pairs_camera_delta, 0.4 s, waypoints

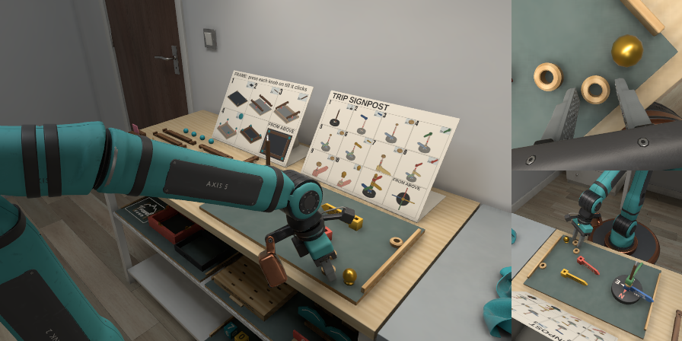R 161 221 845, 37 78 51, 23 45 -86, 43. Camera 624, -3 -88 -47

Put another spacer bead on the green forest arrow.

position x=+0 y=-2 z=+0 rotation rx=-0.3 ry=-0.1 rz=+0.3 grip=-23
